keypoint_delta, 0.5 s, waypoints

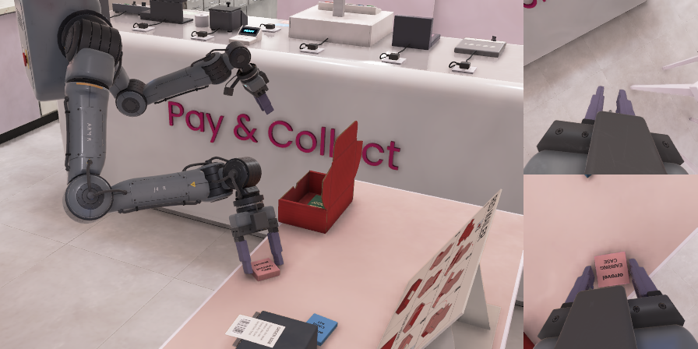R 8 777 1180, 23 86 -45, -89 0 -45, 66. L 20 673 1939, 43 88 19, 40 0 -92, 26. Base. Camera 795, 0 43 90, 100 -1 0

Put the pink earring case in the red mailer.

R500500500493500496506499503 L500500500 B500500500
